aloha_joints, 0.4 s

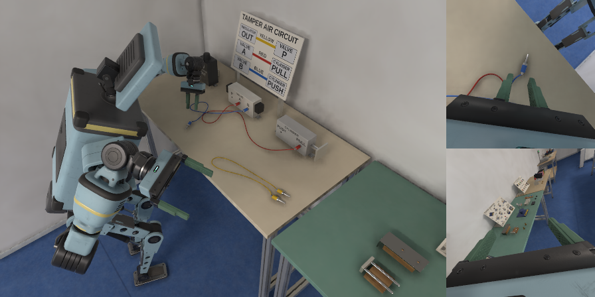R joints 117 117 -28 122 -112 87 52, 271 -630 456, 69 -67 -26, -72 -67 -20, 110. L joints 103 46 -61 105 -73 99 -66, 455 177 89, -26 -35 -90, -79 61 0, 32. Torso joints 361. Base. Camera 191 -1105 1065, 22 68 -70, 94 -35 -4
[1.801, 0.796, -1.065, 1.829, -1.274, 1.734, -1.160, 0.29, 2.050, 2.035, -0.486, 2.133, -1.947, 1.520, 0.916, 1.00, 0.361, 0.000, 0.000, 0.000]

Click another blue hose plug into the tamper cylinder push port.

[1.798, 0.796, -1.064, 1.837, -1.262, 1.763, -1.220, 0.29, 2.050, 2.035, -0.486, 2.133, -1.947, 1.520, 0.916, 1.00, 0.361, 0.000, 0.000, 0.000]
